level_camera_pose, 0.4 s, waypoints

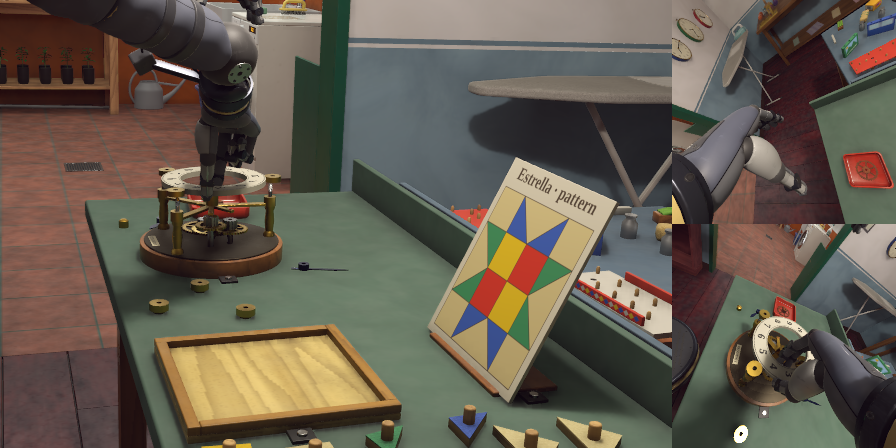R -153 314 1236, -10 99 4, 2 -4 100, 19, tips 15 28 124, 23 62 126, 7 63 124, -10 43 56, -22 42 51. L -175 120 1621, 0 100 0, -83 0 -56, 96, tips 15 12 123, 21 -106 124, 4 -106 125, -13 -107 122, -28 -104 102. Base. Camera 1230, 1 28 96, 100 -5 0
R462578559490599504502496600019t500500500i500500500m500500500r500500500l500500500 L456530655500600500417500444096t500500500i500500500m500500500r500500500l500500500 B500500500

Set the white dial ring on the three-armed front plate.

R462580559489599503497496600004t503528490i498485495m499488495
